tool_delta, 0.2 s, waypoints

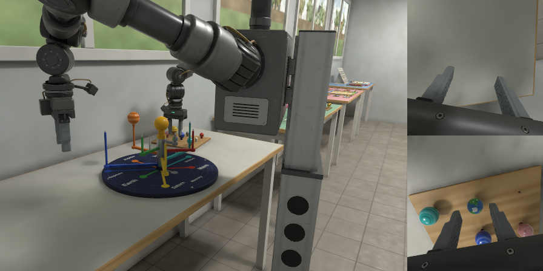R -131 402 1536, 0 100 0, -93 0 37, 44. L -350 238 767, 0 100 0, 54 0 -84, 65. Base. Camera 469, 1 26 97, 100 -3 0

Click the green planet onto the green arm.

R500500524500500500500 L499500500 B500500500
